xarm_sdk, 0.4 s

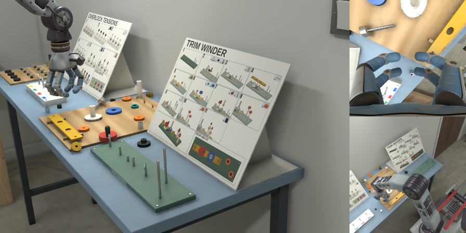R 414 -452 890, 0 0 -100, -50 87 0, 26, tips 18 -21 130, 18 21 131, -18 21 131, -18 -21 131. Base. Camera -1006 -37 1335, 81 -47 -35, -51 -86 -4
arm.set_servo_cartesian([414.4, -451.8, 890.2, 179.9, 0.1, -149.9])
arm.set_gripper_position(175)
arm.move_thumb(18.4, -20.9, 130.4)
arm.move_index(18.4, 21.1, 130.5)
arm.move_middle(-18.4, 21.1, 130.5)
arm.move_ring(-18.4, -21.0, 130.5)
base.move(0.0, 0.0, 0.0)

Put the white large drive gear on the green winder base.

arm.set_servo_cartesian([394.7, -458.8, 888.2, 179.9, 0.1, -149.9])
arm.set_gripper_position(179)
arm.move_thumb(18.4, -20.7, 130.2)
arm.move_index(18.4, 21.1, 129.7)
arm.move_middle(-18.4, 21.1, 129.7)
arm.move_ring(-18.4, -21.0, 129.7)
base.move(0.1, 0.0, 0.0)
